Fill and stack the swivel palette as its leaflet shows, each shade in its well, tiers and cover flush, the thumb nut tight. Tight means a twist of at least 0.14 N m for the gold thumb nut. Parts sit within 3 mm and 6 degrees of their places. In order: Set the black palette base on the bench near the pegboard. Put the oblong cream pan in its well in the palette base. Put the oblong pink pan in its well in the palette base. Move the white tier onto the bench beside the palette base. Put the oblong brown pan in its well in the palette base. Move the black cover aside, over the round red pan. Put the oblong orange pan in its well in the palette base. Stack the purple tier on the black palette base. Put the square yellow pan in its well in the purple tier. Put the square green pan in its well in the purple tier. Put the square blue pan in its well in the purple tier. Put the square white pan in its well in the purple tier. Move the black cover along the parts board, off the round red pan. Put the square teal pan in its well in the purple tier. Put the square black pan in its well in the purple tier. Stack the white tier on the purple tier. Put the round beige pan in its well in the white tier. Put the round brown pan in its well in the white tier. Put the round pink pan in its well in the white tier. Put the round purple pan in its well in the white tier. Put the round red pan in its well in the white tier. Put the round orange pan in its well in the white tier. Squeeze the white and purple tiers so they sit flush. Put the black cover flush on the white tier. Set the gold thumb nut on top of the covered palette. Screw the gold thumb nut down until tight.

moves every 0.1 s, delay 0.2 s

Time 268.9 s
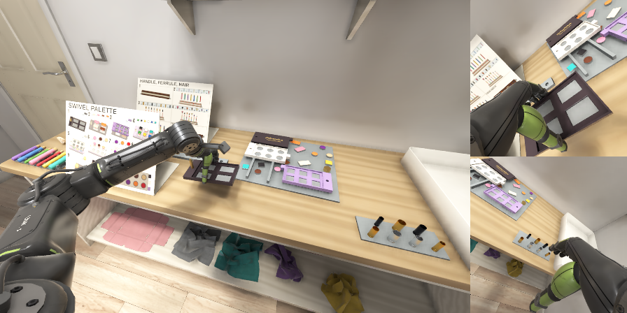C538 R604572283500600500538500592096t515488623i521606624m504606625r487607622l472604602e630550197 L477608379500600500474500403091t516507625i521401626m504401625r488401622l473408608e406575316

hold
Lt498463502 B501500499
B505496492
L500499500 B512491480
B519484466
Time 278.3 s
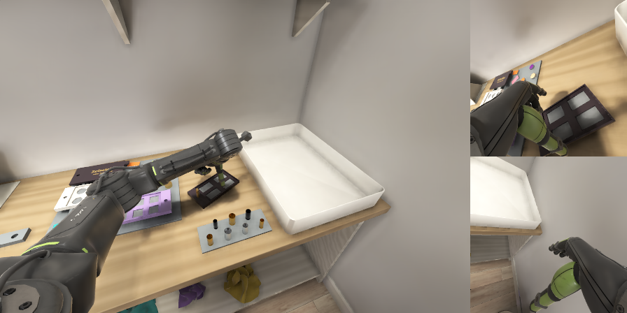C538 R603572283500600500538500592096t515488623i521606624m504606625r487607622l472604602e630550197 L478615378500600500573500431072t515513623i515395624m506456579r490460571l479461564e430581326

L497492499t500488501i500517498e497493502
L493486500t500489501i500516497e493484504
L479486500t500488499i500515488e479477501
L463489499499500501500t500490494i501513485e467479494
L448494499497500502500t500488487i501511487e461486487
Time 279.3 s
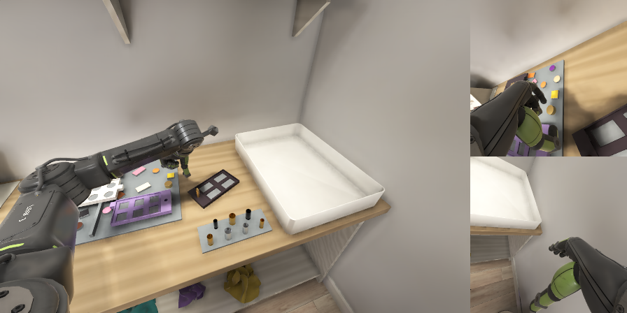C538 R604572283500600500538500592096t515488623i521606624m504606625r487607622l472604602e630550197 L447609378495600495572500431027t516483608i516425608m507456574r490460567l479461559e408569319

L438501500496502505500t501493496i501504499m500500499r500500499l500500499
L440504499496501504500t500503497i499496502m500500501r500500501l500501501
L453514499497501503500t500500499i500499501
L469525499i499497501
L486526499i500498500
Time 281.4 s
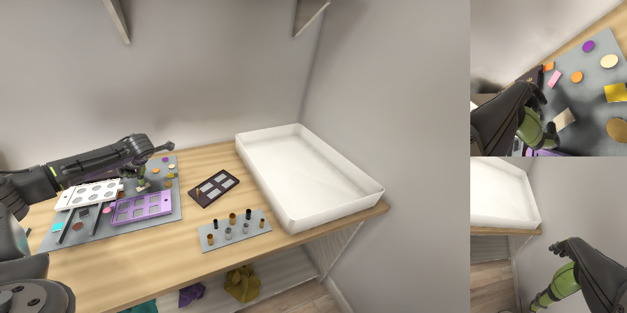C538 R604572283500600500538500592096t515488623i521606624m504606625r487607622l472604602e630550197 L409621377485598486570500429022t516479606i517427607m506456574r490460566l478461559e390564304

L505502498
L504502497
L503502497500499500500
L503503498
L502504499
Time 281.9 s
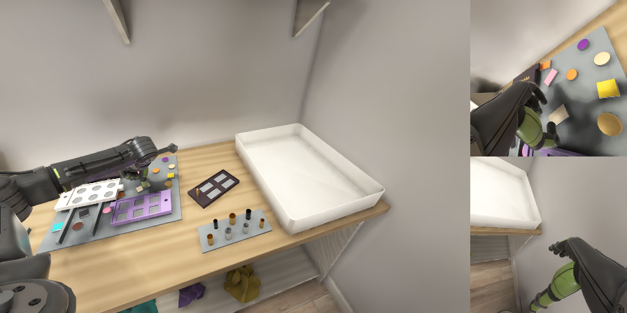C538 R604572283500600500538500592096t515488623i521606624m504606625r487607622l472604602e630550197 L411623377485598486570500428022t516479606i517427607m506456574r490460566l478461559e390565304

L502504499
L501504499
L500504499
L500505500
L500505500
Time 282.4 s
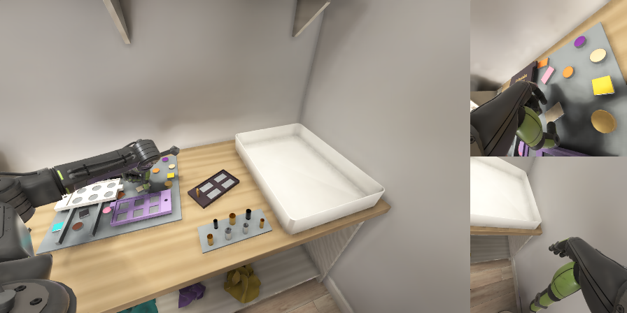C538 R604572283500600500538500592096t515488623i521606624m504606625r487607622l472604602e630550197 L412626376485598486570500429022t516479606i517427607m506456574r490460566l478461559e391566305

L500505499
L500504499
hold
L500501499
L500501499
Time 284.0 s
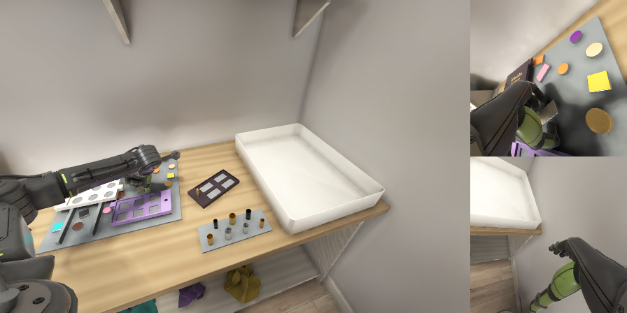C538 R604572283500600500538500592096t515488623i521606624m504606625r487607622l472604602e630550197 L412630376485598486570500429022t516479606i517427607m506456574r490460566l478461559e391567305

Lt501495500i500505501
hold
Li501505500
Li501505500
Li501505500
Lt500502500i500501500
Lt500500499i500501499m500500499r500500499
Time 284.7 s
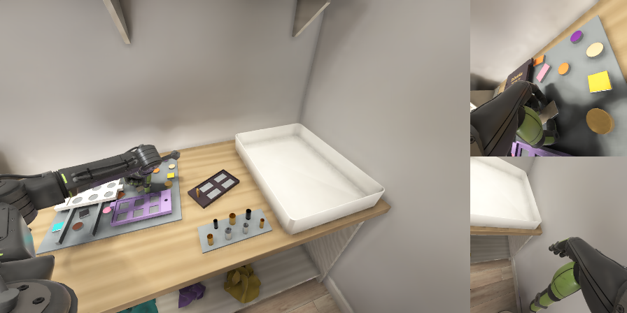C538 R604572283500600500538500592096t515488623i521606624m504606625r487607622l472604602e630550197 L412630376485598486571500429014t517474607i518433608m506456574r490460566l478461559e391567305

Lt500497498i500503498m500500497r500500497l501499497
L501497500
L500489500t501496499i501505499m500500497r500500497
L502479500m500500497r500500497l501500498
L508468499t500499500i501503500m500500497r500500497l500500498
L520465497i500503499m500500497r500500497l500500498
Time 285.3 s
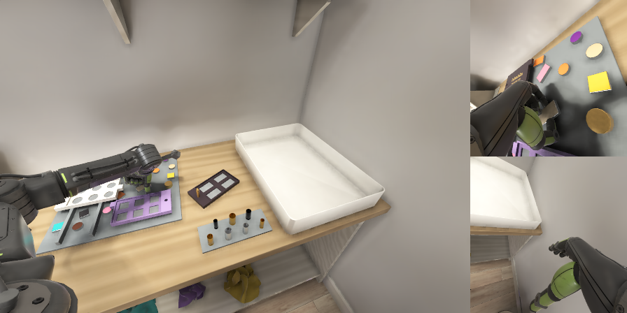C538 R604572283500600500538500592096t515488623i521606624m504606625r487607622l472604602e630550197 L412628376485598485570500429013t517473606i517434607m506456571r490460563l479460557e391567305

L539473496500499501500r500499498l500499499
L555486495
L563495494
L564498494499499500500m500500499e539514528
L564499494e542508528
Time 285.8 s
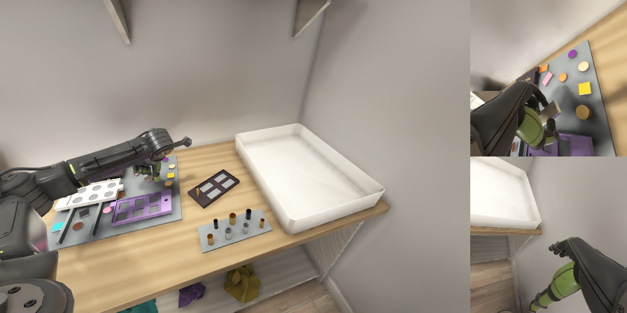C538 R604572283500600500538500592096t515488623i521606624m504606625r487607622l472604602e630550197 L428615375485598486571501430013t518473606i517434608m506456568r490459560l479460554e397568311

L563500493500499500500t499499499m500500501e544494529
L562500493500499500500m500500501e545483528
L558501494500499500500t499498499i501504498m500499500e544480524
L549508494m500500498r499499499l500500499e541486518
L536515495t500497499i501505498r499499498l500499498e531492511
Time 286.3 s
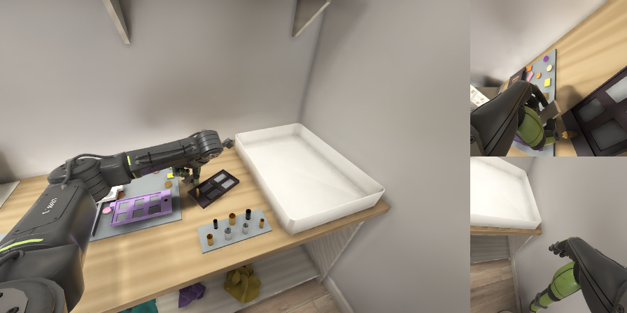C538 R604572283500600500538500592096t515488623i521606624m504606625r487607622l472604602e630550197 L461615371485598485572500431013t517473606i517434608m506456568r490459560l479460554e419569326

L517517497m500500497e519496506
L504515499r500499498l500499498e506496502
Lt500498499m500499498
L498502500t499500499i500503499m500500501l501500500
Lm500500502r500500501l501501502
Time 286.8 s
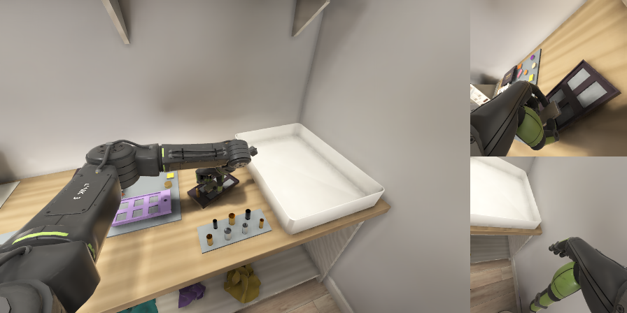C538 R603572283500600500538500592096t515488623i521606624m504606625r487607622l472604602e630550197 L477622370485598484573500431013t517473607i518434608m506456565r490458558l478459552e433564331

Lm500501503r500501502
Lr500501502l500501502
Lm500500502r500501502
L498499499
hold
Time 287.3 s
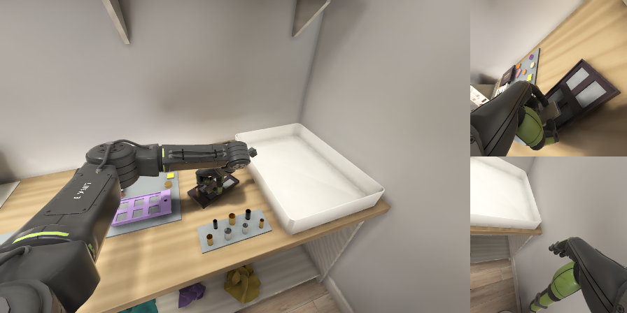C538 R603572283500600500538500592096t515488623i521606624m504606625r487607622l472604602e630550197 L477623370485598485572500431013t517474606i517435608m506456567r490459559l479460554e433564331

hold
hold
L501503500
L503507500501499500500
L504508500
L503506501
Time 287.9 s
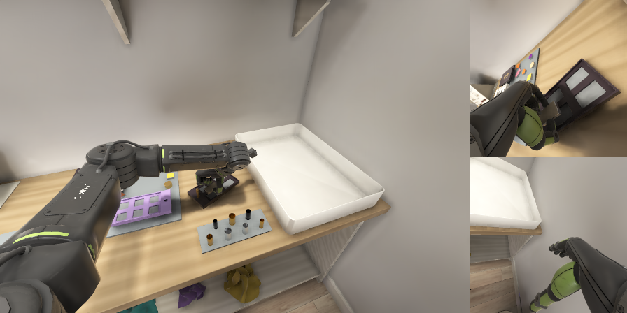C538 R603572283500600500538500592096t515488623i521606624m504606625r487607622l472604602e630550197 L478624370485598485573500431014t517474606i517435608m506456568r490459560l478460554e433564331

L502503500
hold
hold
L499499500
L499500500
L499501500
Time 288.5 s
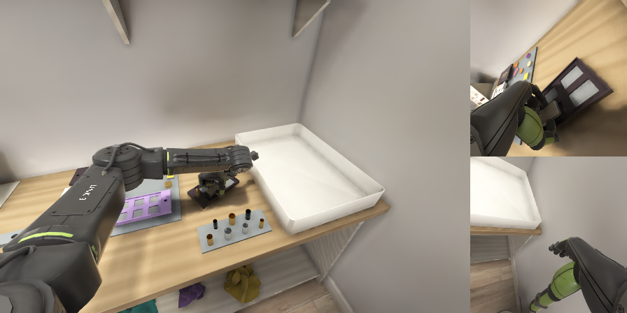C538 R603572283500600500538500592096t515488623i521606624m504606625r487607622l472604602e630550197 L479627370485598485573501432014t517474606i517435608m506456568r490459560l478460554e435566332

L500502499500499499500
L500502499
L500502500
hold
hold
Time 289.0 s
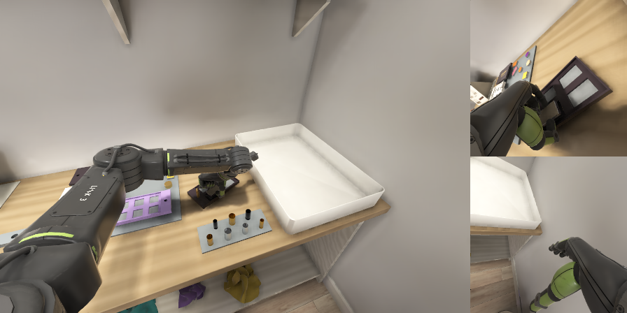C538 R603572283500600500538500592096t515488623i521606624m504606625r487607622l472604602e630550197 L479628370486598485574500432014t517474606i517435608m506456568r490459560l478460554e435566332

hold
L500499499
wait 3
Lt500499500i500501500
Lt501500500i500501500
Lt500502500i500498500
Lt499505501i499496499
Lt499507500i499493499m500500502r500500501l500500501
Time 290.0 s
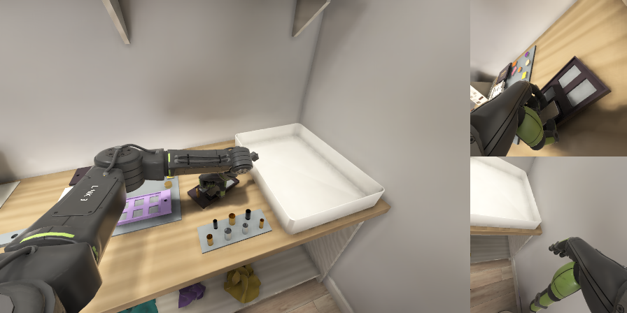C538 R603572283500600500538500592096t515488623i521606624m504606625r487607622l472604602e630550197 L479628370486598485574500432014t517474607i517434608m506456568r490459560l478460554e435567332

Lt499503500m500501504r500501503l500500502
Lt500501499m500501505
Lr500501503l500500502
Lm500500503r500500502
Lr500500502l500500502
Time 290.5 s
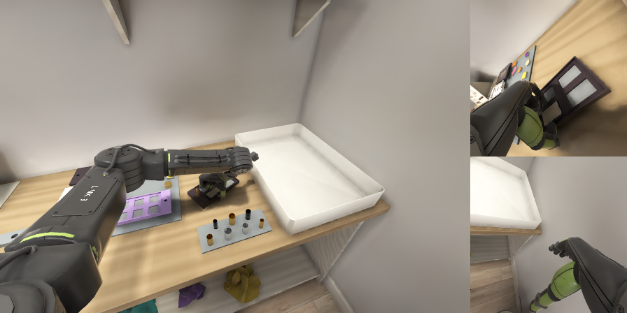C538 R603572283500600500538500592096t515488623i521606624m504606625r487607622l472604602e630550197 L479628370486598485574500432022t516479606i517427607m506457572r490460563l478460556e435567332

Lr500500502
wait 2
L499490500l501501501e500489502
L496482501e498480503
L484476505500499500500
L470477509
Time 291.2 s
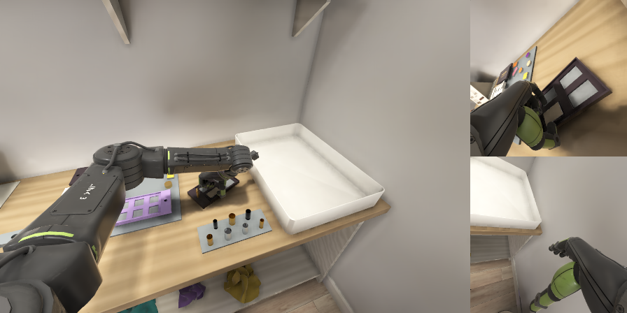C538 R603572283500600500538500592096t515488623i521606624m504606625r487607622l472604602e630550197 L479626371486598485574500432023t516479606i517427607m506457574r490460566l478460559e435565332

L454484515502497499500
L443493519503495497500
L438498520504494497500e458494483
L438499520505493497500e462493482
L438498520505493497500
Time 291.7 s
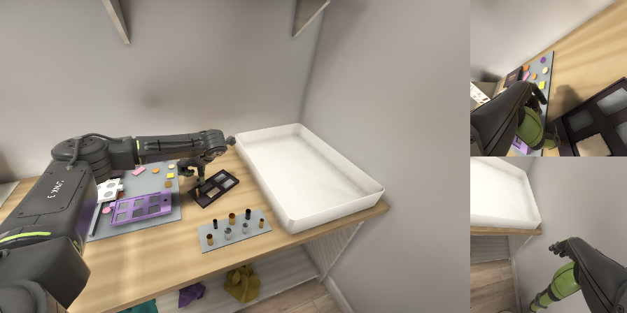C538 R603572283500600500538500592096t515488623i521606624m504606625r487607622l472604602e630550197 L458618378489599487577500437023t516479606i517427607m506457574r490460566l479461559e421558328

L438499520505493497500
L439499520505494497500
L438499520505494497500
L438498520505493497500
L440500519504494498500
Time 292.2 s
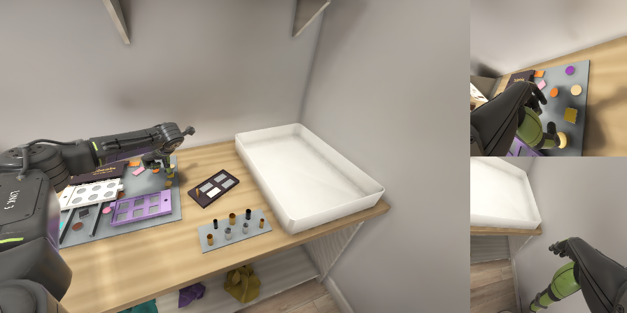C538 R604572283500600500538500592096t515488623i521606624m504606625r487607622l472604602e630550197 L429618388496600494584500446023t516479606i517427607m506457574r490460566l479461559e404557319

L449506517503496499500
L461514513
L479517507501500500500
L494516502
L502509500
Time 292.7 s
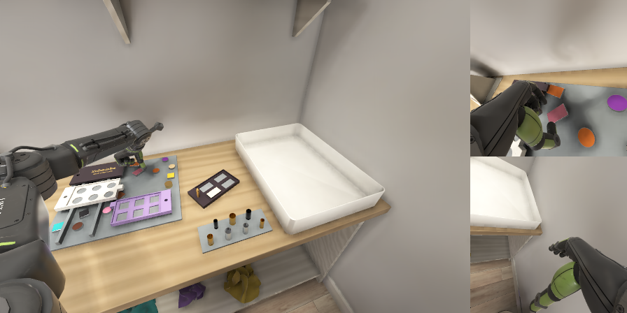C538 R604572283500600500538500592096t515488623i521606624m504606625r487607622l472604602e630550197 L399622398500600499588500453023t516479606i517427607m506457574r490460566l479461559e399558315

L502503499
hold
hold
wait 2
L501498499
hold
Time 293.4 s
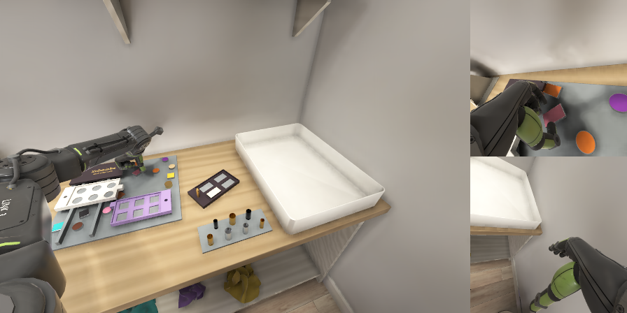C538 R604572283500600500538500592096t515488623i521606624m504606625r487607622l472604602e630550197 L399626399500600499588500453023t516479606i517427607m506457574r490460566l479461559e400560315

L501498499
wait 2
L501501499
L502504499
L502506499501501500500
L501507499
L500506499
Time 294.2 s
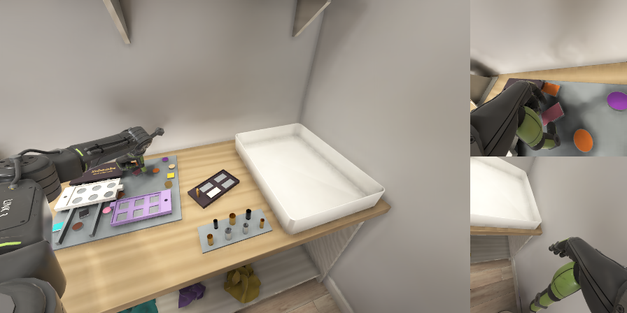C538 R604572283500600500538500592096t515488623i521606624m504606625r487607622l472604602e630550197 L399627399500600500588500453023t516479606i517427607m506457574r490460566l479461559e400560315

L501504499
hold
hold
hold
L500499499500500499500
L500500500
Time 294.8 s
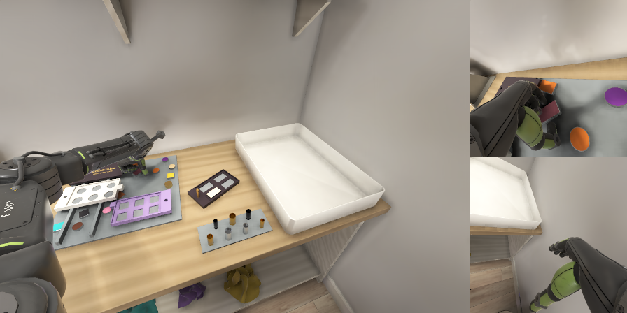C538 R604572283500600500538500592096t515488623i521606624m504606625r487607622l472604602e630550197 L400630399500600500588501452023t516479606i517427607m506457574r490460566l479461559e400562315

hold
L500500499
Li500500501
hold
Lt501495500i501504501
hold
Li500505500
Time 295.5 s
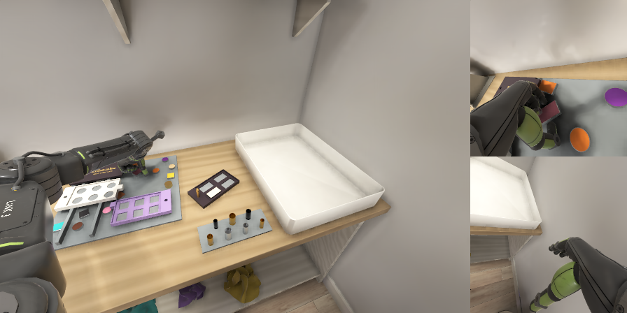C538 R604572283500600500538500592096t515488623i521606624m504606625r487607622l472604602e630550197 L399630399500600500588500452022t516479606i517427607m506457574r490460566l479461559e400562315

Lt500498500i500505500
Li500505500
Lt500498500
Lt500501500i500501500
Lt500498499i500502499m500500498r500499498l500500499
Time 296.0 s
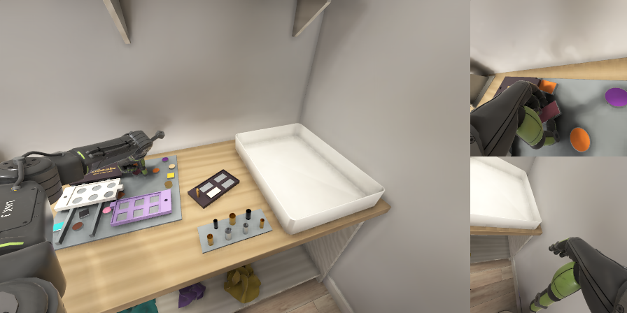C538 R604572283500600500538500592096t515488623i521606624m504606625r487607622l472604602e630550197 L399630399500600500588500452014t517475606i517434607m506457574r490460566l479461559e400562315

L500498499t500497499i500503499m500500497r500500497l500500497
L501491499t501495499i501504499m500500497l501500497
L504483499i501505499m500500497r500500497
L517480495m500500497r500500497l501499498e499490501
L534481490500501500500t500496499m500500497l500500498
L549488485499504500500m500500497r500500497l500500498
L558495483499507500500m500500497l500500498
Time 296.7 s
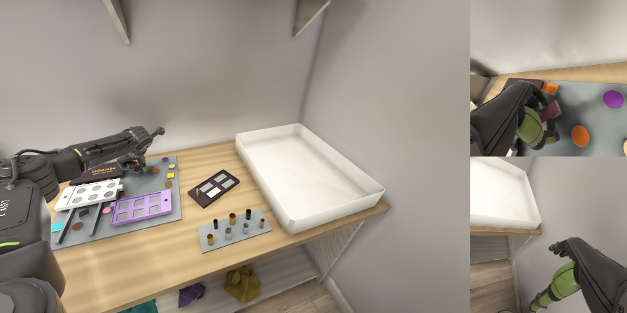C538 R604572283500600500538500592096t515488623i521606624m504606625r487607622l472604602e631550197 L403626398501600500588500452013t518473606i518434608m506457570r490460562l479460556e400559315

L562498482500508500500
L562499482500508500500m500500497r500499498l500499498e514501511
L562500481499508500500e519500514
L561499482499508500500e522502515
L561499482500508500500i501506498m500499498r499499498l500499499e524503515
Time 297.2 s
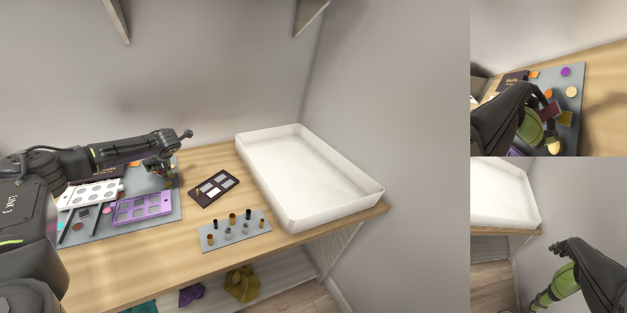C538 R604572283500600500538500592096t515488623i521606624m504606625r487607622l472604602e630550197 L432623390500600500582500443013t518473607i518434608m506457566r490460559l479460553e403559318

L560500482500508500500e528504516
L553502484
L543506487499502499500r500498499
L526511492
L510513496500501500500
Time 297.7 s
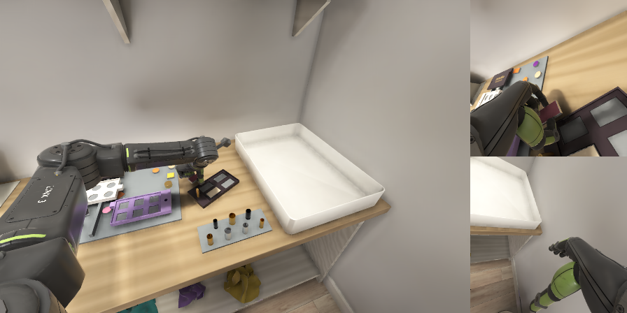C538 R604572283500600500538500592096t515488623i521606624m504606625r487607622l472604602e630550197 L464623381499600500574500432013t518473607i518434608m506456563r490459556l478458551e417561326

L501509498
hold
hold
hold
hold
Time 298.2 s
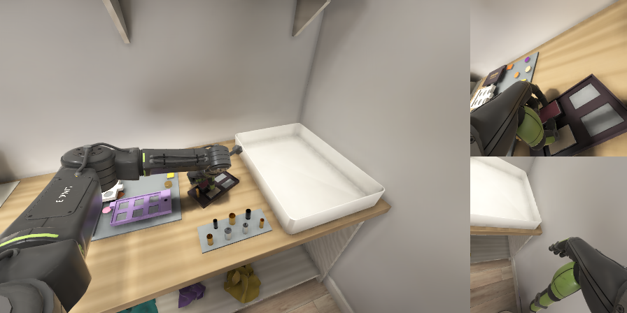C538 R603572283500600500538500592096t515488623i521606624m504606625r487607622l472604602e630550197 L471628378500600500573500431013t518473607i518434608m506456563r490457556l478458551e422564328

hold
L498499500
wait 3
L500500499
L501501498501501499500
hold
L500500499500500500500
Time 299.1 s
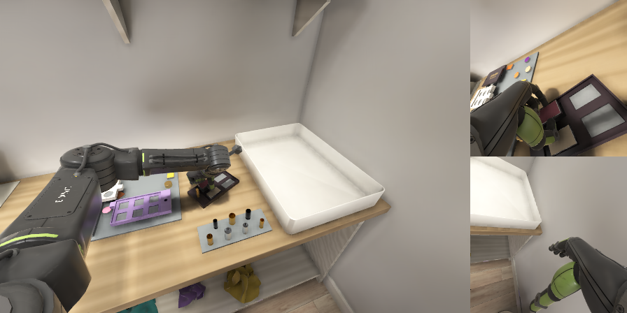C538 R603572283500600500538500592096t515488623i521606624m504606625r487607622l472604602e630550197 L471628378500600499573500431013t518473607i518434608m506456563r490457556l478458551e422564328

hold
hold
Lt500497499i501504498
Lt500499500i500502500
Lt500501500i500499500
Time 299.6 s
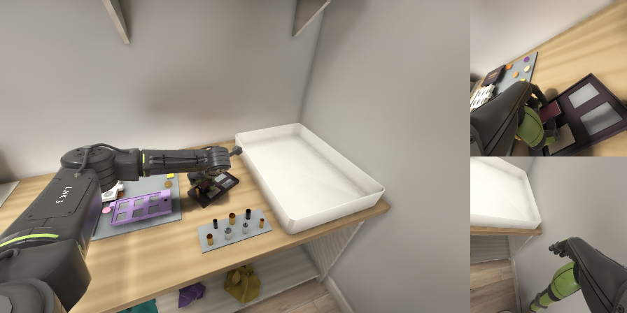C538 R603572283500600500538500592096t515488623i521606624m504606625r487607622l472604602e630550197 L471628378500600500572500431013t518473607i518434608m506456563r490457556l478458551e422564328

Lt500504500i500497500
Lt499506501i499495499
Lt499507499i499493499m500501505r500502504l500501501
Lt499503499i499495499m500501506r500501504l501502505
Lm500500506r500502507l500501504
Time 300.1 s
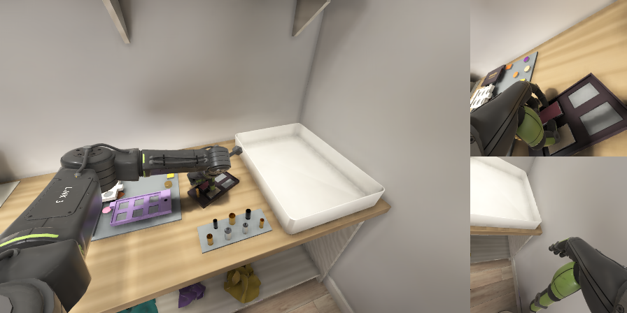C538 R603572283500600500538500592096t515488623i521606624m504606625r487607622l472604602e630550197 L471628378500600500572500431017t518476607i518432608m506456563r490457556l478458551e422564328

Lt500499500m500500506r500500504l500501503
Lt500499500i500501500m500500505r500500503l500500502
Lm500500504r500500502
Lr500500502l500500502
Lm500500501r500500502
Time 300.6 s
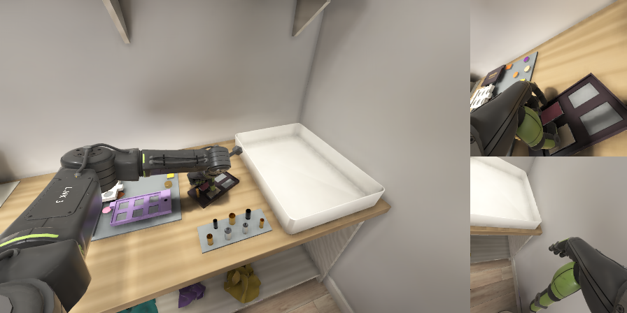C538 R603572283500600500538500592096t515488623i521606624m504606625r487607622l472604602e630550197 L471628378500600500572500431023t517480606i517427607m506457572r490459563l478460556e422564328

L499498499r500500502l500500502
L499493499r500501501
L499487500r500501501l501500501
L499485500
L499486499l501501501
L500491499
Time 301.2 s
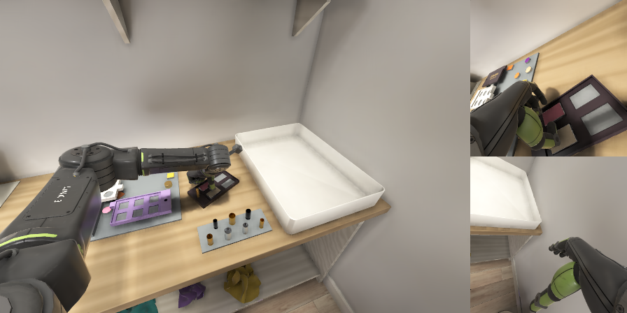C538 R603572283500600500538500592096t515488623i521606624m504606625r487607622l472604602e630550197 L471626378500600500572500431022t517479606i517428607m506457574r490460566l478460559e422563328

hold
hold
hold
Lt500501502i499497502m500500501
Lt501510510i499485506m499496513r500501505l500500501
Lt501527514i501464507m498473535r498491529l500500515
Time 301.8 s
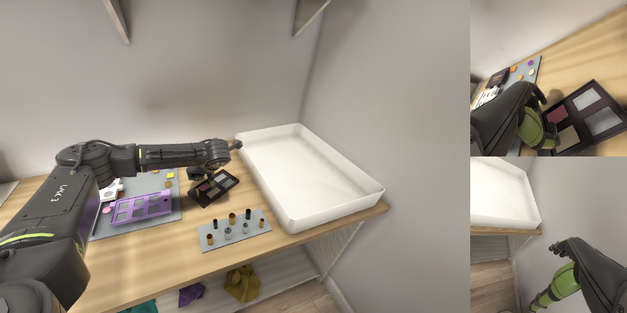C538 R603572283500600500538500592096t515488623i521606624m504606625r487607622l472604602e630550197 L471622378500600500572500431022t517479606i517428607m506457574r490460566l479461560e421562328

Lt500544507i503454501m497435538r496456548l497480540
Lt496546493i505459494m499421521r496421537l492438539
Lt495532487i504477492m500442502r498420511l489416510
Lt498516489i503490495m500473494r502453494l492433486
Lt501506494i501497498m500489495r502484493l498469480
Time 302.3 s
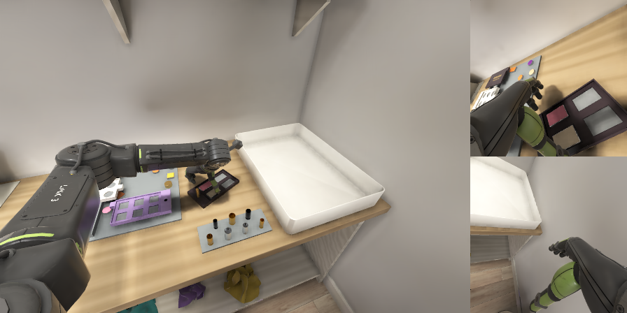C538 R603572283500600500538500592096t515488623i521606624m504606625r487607622l472604602e630550197 L471622378500600500572500431096t515527615i519376610m504388615r486405617l474425606e421562328

Lt502502497r501492495l501491490
L499494499t501493507i500512510m500510509r500508508l503510510
L499486500t500488509m500511510r500509508l503511511
L493477499t500488509i500513510m500512510r500512509l502511510e492487498
L482470497t500490506i500514509m500513508r500513508l501511509
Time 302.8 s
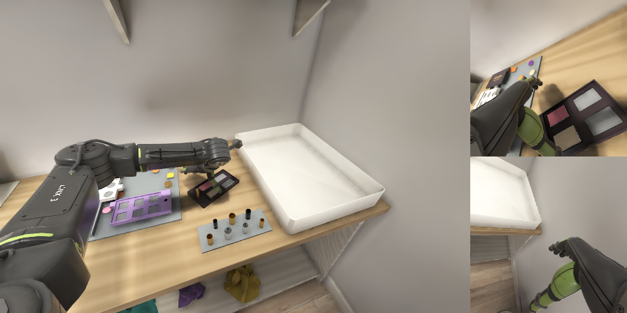C538 R603572283500600500538500592096t515488623i521606624m504606625r487607622l472604602e630550197 L471621378500600500572500431096t515533611i521375612m504376614r488376611l470381590e421562328

L466473494500503500500t500494503i500513507m500513506r500511506l500506505
L449485492500507500500t500496502i500508504m500506503r500505503l500505504
L438495492500509500500t500497502i500505502m500504502r500503501l500503502
L434498491500511500500t500495503
L435499491500512500500t500494503i500499500m500499500r500502501
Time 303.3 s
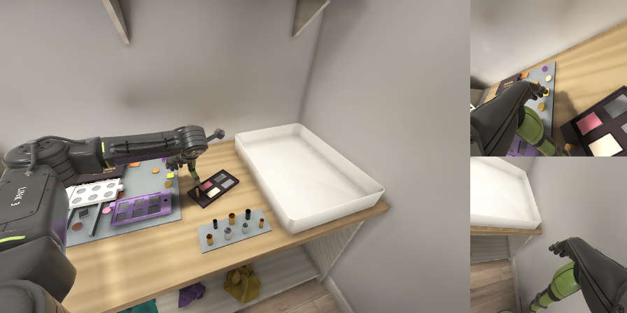C538 R603572283500600500538500592096t515488623i521606624m504606625r487607622l472604602e630550197 L454610376500600500568500426096t515520619i521393623m504392624r488392621l472394601e407556321

L436499491500512500500t500496501i500503502m500503501
L436499491500511500500t500499500i500501500m500501500
L435499490500511500500t500498501i500501500m500501500
L436499491500511500500t500494502i500501500m500501500
L436499491500512500500t500498501i500497499m500501500e481495453
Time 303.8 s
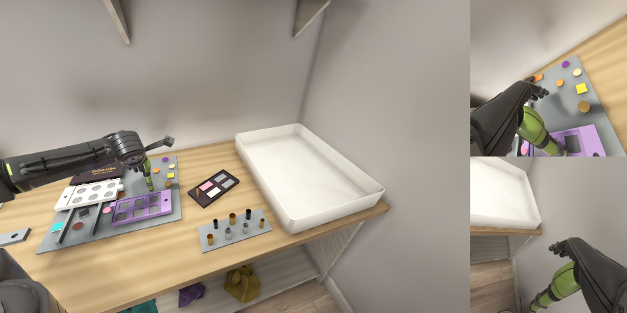C538 R604572283500600500538500592096t515488623i521606624m504606625r487607622l472604602e630550197 L423610372500600500552500415096t515514621i521396625m504394625r488393622l472396602e383553295

L436499491500511500500t500497501i500498500e485498458
L436499491500510500500t500501500i500495498m500499500
L441501492500507500500i500496499m500499500
L448505493500504500500
L463508495i500499500
